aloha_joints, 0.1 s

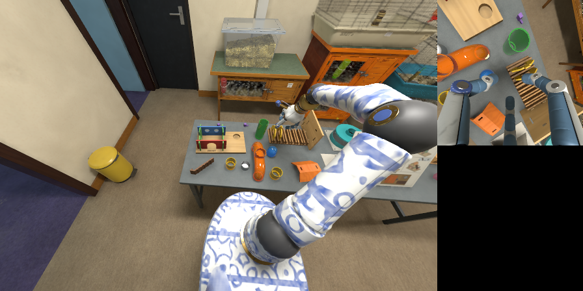R joints 52 35 42 96 -15 43 46, 580 -144 216, 29 14 -95, 56 -82 5, 48, tips 0 -32 147, 28 16 147, -28 16 147. Torso joints 529. Base. Camera 12 156 783, 58 4 -81, 7 -100 0
[0.913, 0.615, 0.741, 1.670, -0.259, 0.757, 0.809, 0.33, 0.000, -0.032, 0.147, 0.028, 0.016, 0.147, -0.028, 0.016, 0.147, 0.529, 0.000, 0.000, 0.000]

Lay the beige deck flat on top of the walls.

[0.986, 0.617, 0.694, 1.649, -0.222, 0.737, 0.815, 0.34, 0.000, -0.032, 0.147, 0.028, 0.016, 0.147, -0.028, 0.016, 0.147, 0.529, 0.000, 0.000, 0.000]
